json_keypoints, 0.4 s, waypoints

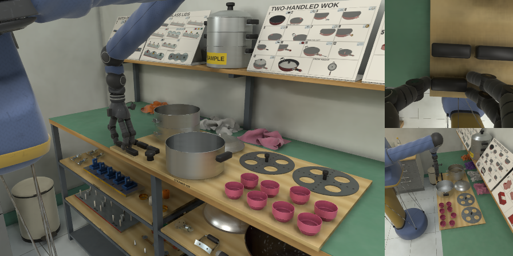R 569 228 34, 0 0 -100, 0 -100 0, 58, tips 0 -41 176, 15 39 178, -15 40 178. Camera -44 -806 473, 68 67 -31, 70 -71 0
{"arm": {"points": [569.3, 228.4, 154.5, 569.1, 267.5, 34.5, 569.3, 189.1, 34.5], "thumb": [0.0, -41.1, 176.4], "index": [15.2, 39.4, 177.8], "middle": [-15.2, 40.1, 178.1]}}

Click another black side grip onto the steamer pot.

{"arm": {"points": [572.8, 218.5, 184.1, 574.8, 248.9, 64.0, 570.9, 187.3, 64.2], "thumb": [0.0, -30.1, 175.0], "index": [15.2, 31.9, 176.7], "middle": [-15.2, 30.8, 176.7]}}
